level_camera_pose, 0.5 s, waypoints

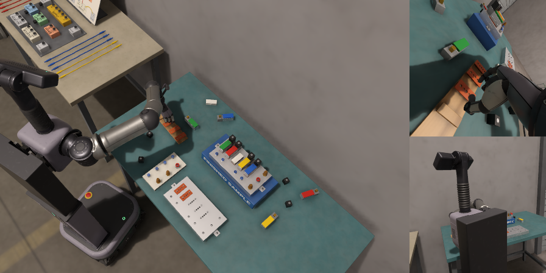R -142 1426 948, 0 100 0, 63 0 -78, 21, tips 14 16 90, 14 63 92, 6 36 62, -8 34 55. Base. Camera 2323, 3 86 51, 100 -4 0
R464857487500600500563500422021t500500500i500500500m500500500r500500500 B500500500

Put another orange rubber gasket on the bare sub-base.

R464866487500600500562500421023t499499500i499501499r500500499
